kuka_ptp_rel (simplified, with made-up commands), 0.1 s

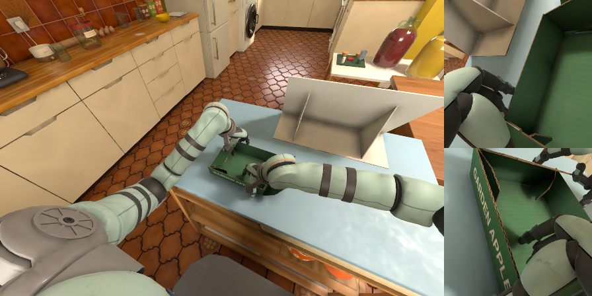R joints 81 24 -86 96 66 -59 82, 422 107 15, -19 9 -98, 77 63 -9, 55, tips 16 -6 103, 14 85 105, 5 37 63. L joints 35 26 -10 105 69 -110 32, 526 192 59, -4 10 -99, -85 51 8, 63, tips -4 11 99, 14 -89 104, 5 -38 65. Torso joints 224. Base. Camera 138 35 545, 57 33 -76, 44 -90 -7

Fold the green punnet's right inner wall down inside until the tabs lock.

R: PTP_REL {A1 0.08, A2 -0.10, A3 0.04, A4 -0.24, A5 0.21, A6 0.04, A7 -0.20}
R: GRIP(40.3)
R: SET_thumb({thumb_x -0.1, thumb_y 1.1, thumb_z 0.9})
L: PTP_REL {A1 -2.75, A2 -0.39, A3 0.28, A4 1.91, A5 -4.90, A6 5.29, A7 -1.60}
L: GRIP(53.7)
L: SET_middle({middle_x -0.1, middle_y 1.1, middle_z -1.2})
